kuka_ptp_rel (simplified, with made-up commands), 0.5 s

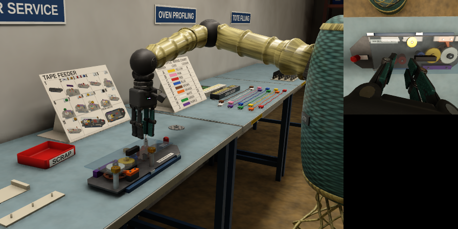R joints 106 47 72 114 97 80 109, 677 -167 125, 1 0 -100, 71 71 0, 32. Torso joints 616. Base. Camera 550 985 488, 3 -97 -25, -100 -3 2

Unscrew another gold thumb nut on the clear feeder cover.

PTP_REL {A1 0.99, A2 -3.92, A3 -0.96, A4 3.07, A5 0.46, A6 -1.44, A7 41.31}
